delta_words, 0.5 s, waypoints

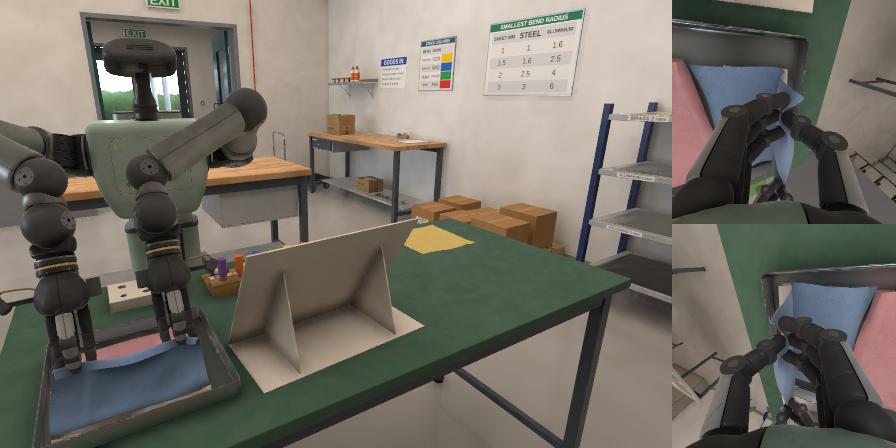R -432 420 583, 22 91 -35, -46 42 78, 0, tips 0 -7 144, 23 3 145, 0 11 147, -23 4 145. L -289 423 666, 22 91 -36, 46 -42 -78, 0, tips 0 6 143, 23 -3 145, 0 -11 147, -23 -4 144. Base. Camera 537, 0 30 95, 100 0 0

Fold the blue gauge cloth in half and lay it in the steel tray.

R left 10 down 20 away 20 tipaway 1 open 1t500507497i500500500m500493497r500500500 L left 10 down 25 away 20 tipaway 1 cw 1 open 1t500495498i500500500m500507498r500500500 B500499500
